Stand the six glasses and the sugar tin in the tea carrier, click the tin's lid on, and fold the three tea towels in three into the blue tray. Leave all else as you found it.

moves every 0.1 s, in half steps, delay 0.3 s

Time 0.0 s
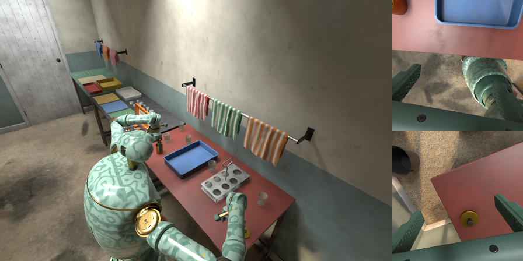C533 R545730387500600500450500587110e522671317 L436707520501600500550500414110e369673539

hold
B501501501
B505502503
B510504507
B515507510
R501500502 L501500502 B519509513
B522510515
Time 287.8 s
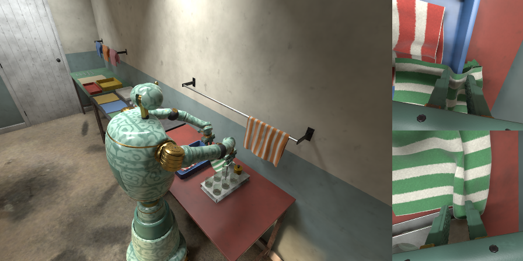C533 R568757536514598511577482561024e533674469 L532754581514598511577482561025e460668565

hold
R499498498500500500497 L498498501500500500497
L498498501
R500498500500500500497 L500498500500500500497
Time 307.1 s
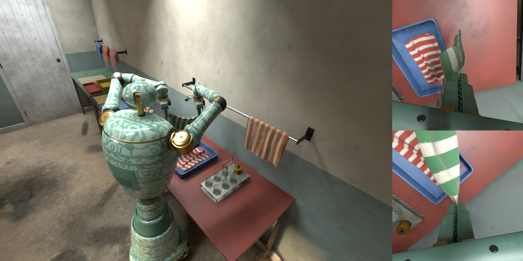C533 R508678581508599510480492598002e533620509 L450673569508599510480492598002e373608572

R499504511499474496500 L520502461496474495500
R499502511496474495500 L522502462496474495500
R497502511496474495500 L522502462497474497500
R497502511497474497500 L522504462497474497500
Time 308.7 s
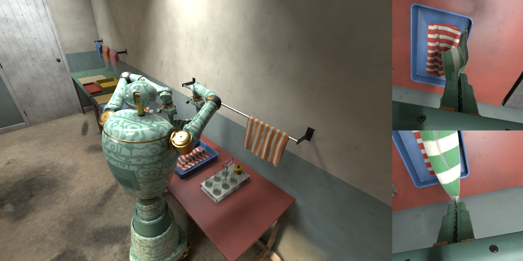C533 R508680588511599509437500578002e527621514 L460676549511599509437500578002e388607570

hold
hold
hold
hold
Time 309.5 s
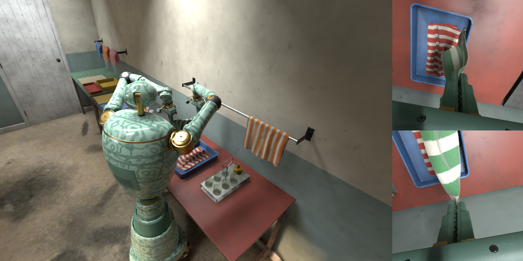C533 R508680588511599509437500578002e527621514 L460676549511599509437500578002e388607571

hold
R500502500 L500504500
R500508500 L500508500
R500516500 L500514500
R500522500 L500520500
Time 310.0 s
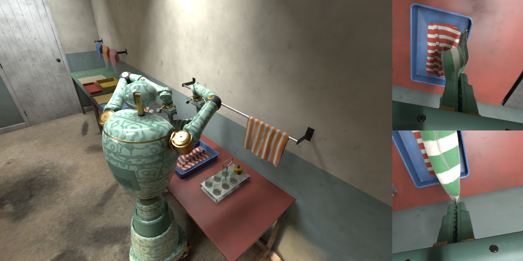C533 R508680588511599509437500578002e527621514 L460676549511599509437500578002e388607570

R501530502 L500526500
R501534502 L498530501
R500534500 L500532500
R503532495 L503530497
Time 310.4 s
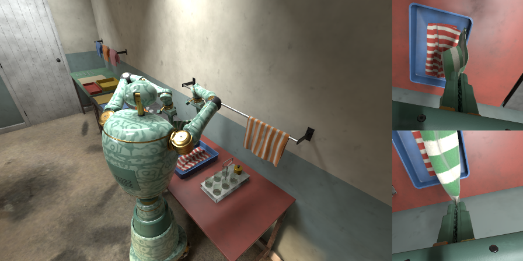C533 R508683588511599509437500578002e527623515 L460679550511599509437500578002e389608571

R507530490 L508528491
R511528486 L511526486
R514526483 L513526481
R515524479 L515526479
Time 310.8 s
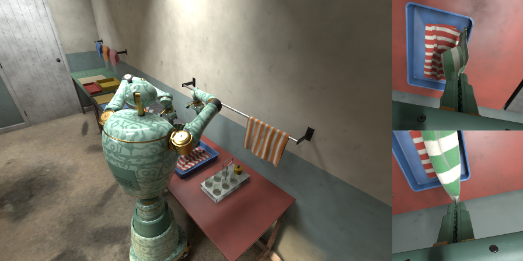C533 R508690588511599509437500578002e528627515 L461685550511599509437500578002e391612573

R515524479 L517524478
R517524478 L517522478
R517524478 L515524479
R514524477 L515524479
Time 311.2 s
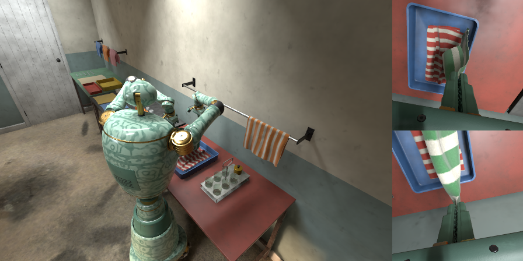C533 R511696585511599509437500578002e532629513 L464691546511599509437500578002e396615573

R514524477 L517524478
R517524478 L517524478
R515520481 L515520481
R512518484 L512518484
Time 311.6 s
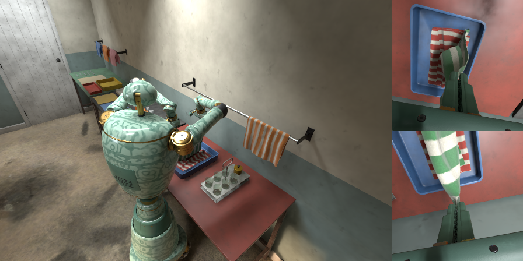C533 R515702581511599509437500578002e537632510 L467697542511599509437500578002e402618572

R507512488 L507512488
R504508493 L504508493
hold
R501500498 L499500498
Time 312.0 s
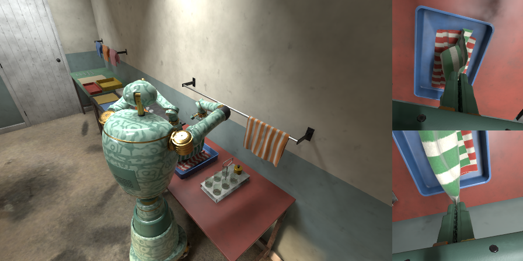C533 R518706577511599509437500578002e540634507 L470701538511599509437500578002e408621571

hold
hold
hold
hold
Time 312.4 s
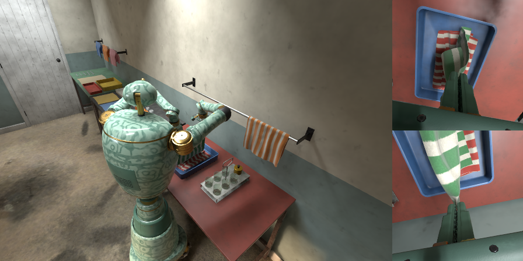C533 R519708576511599509437500578002e541634506 L471702537511599509437500578002e409621570

hold
hold
hold
hold
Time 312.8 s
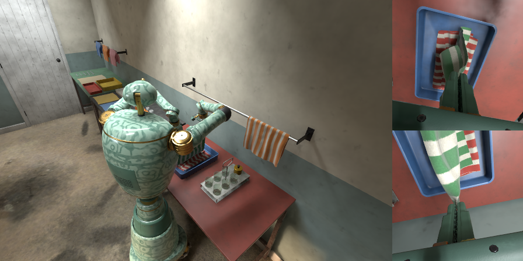C533 R519708576511599509437500578002e541634506 L471702537511599509437500578002e409621571

hold
hold
hold
hold
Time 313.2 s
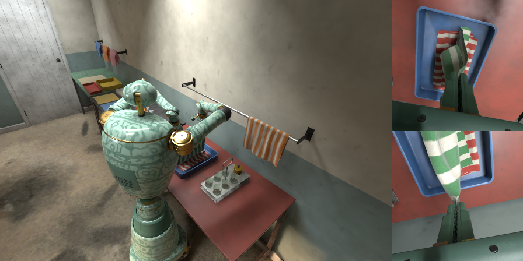C533 R519708576511599509437500578002e541634506 L471702537511599509437500578002e409621570

hold
R496496501 L498496501
R495492504 L497492503
R492486509 L494488508
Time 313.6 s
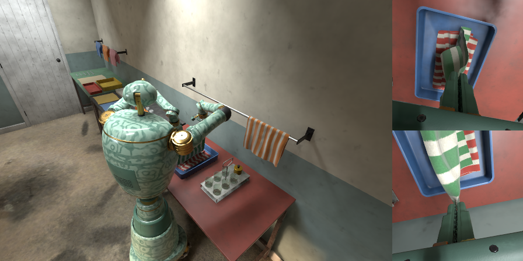C533 R519708576511599509437500578002e541634506 L471702537511599509437500578002e409621571

R491482513 L491484513
R488478516 L488478516
R487474519 L487474519
R485474519 L487474519
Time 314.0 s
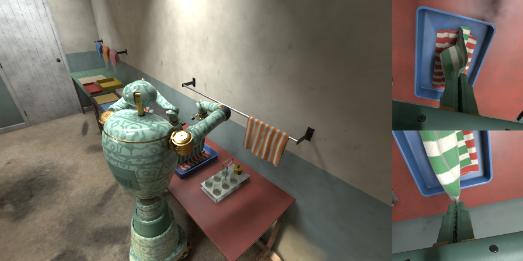C533 R518706577511599509437500578002e540633507 L470701538511599509437500578002e408621571

R485474521 L485476519
R483480522 L483480520
R481484522 L481484522
R480490523499500498500 L482490524
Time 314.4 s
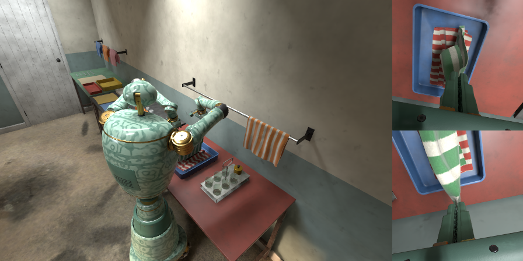C533 R515701581511599509437500578002e537631510 L468696542511599509437500578002e403618572

R481494522 L481496522
R488502516 L486502515
R494508508 L493508506
R503516495 L503516495
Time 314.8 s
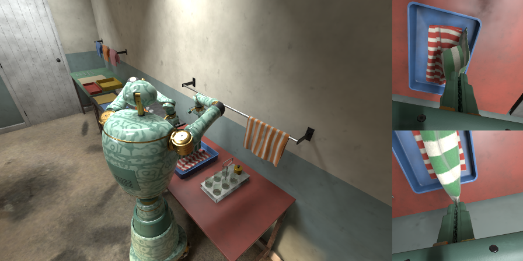C533 R512698585511599509437500578002e532630514 L464693547511599509437500578002e397616573

R509520487 L509522487
R513522481 L514524483
R515522479 L515524481
R515522479 L515524479
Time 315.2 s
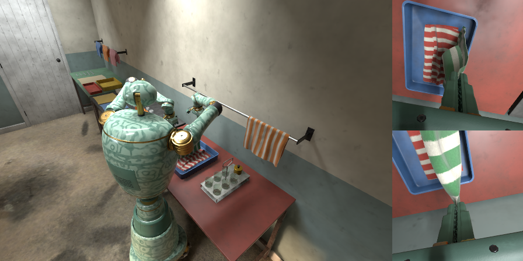C533 R510700587511599508437501578002e530632516 L463695549511599509437500578002e395617574

R517520478 L515524479
R517520478 L515524479
R517520478 L517524478
R517520478 L517524478
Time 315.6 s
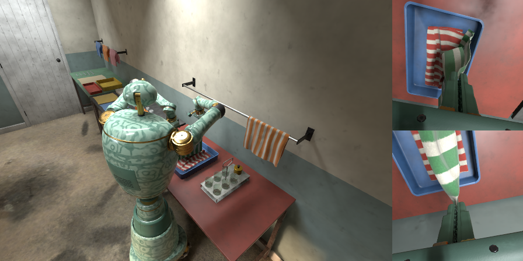C533 R513705583511599509437500578002e534634513 L466700545511599509437500578002e401620574

R515520479 L515524479
R515520479 L515524479500502500500
R514520477 L515524481
R516520477 L517524478
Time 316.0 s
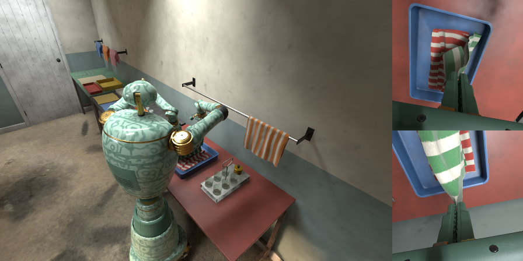C533 R517709579512599509437500578002e538635510 L469706541511599509437500578002e407624572

R517520478 L517524478
R517520478 L515524479
R515520479 L515524479
R515520479 L515524479e527512486
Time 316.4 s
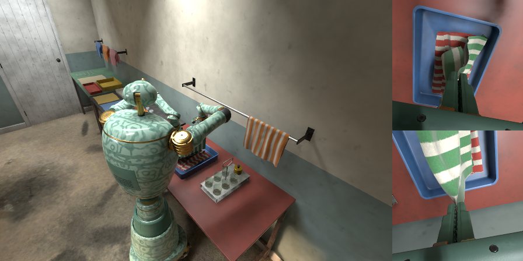C533 R520714575512599509437500578002e542637506 L473711536510599509438500578002e413627571

R515520479 L515524481
R517520478 L517524478
R517520478 L517524478
R517518478 L515524479
